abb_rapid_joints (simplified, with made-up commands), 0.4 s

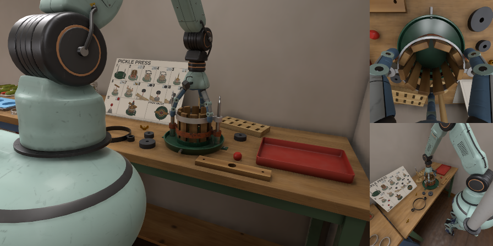R joints 9 30 110 2 35 -71, 459 -69 116, 0 1 -100, 48 88 0, 142, tips 0 -79 146, 68 39 147, -69 40 147. Torso joints 315. Base. Camera -321 -384 366, 86 39 -32, 42 -91 2
MoveAbsJ [8.6,30.2,110.2,1.8,35.2,-71.2], v10, fine, tool0;
g_MoveTo 141.9;
Set_thumb [0.0,-79.0,146.4];
Set_index [68.3,39.3,146.9];
Set_middle [-68.5,39.6,146.9];
Set_torso [315.0];
Set_base [0.0,0.0,0.0];

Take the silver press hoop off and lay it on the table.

MoveAbsJ [8.4,30.2,110.2,1.4,34.9,-70.4], v10, fine, tool0;
g_MoveTo 132.4;
Set_thumb [0.0,-76.8,147.2];
Set_index [63.6,36.8,146.6];
Set_middle [-63.1,36.6,146.9];
Set_base [0.1,-0.1,0.0];
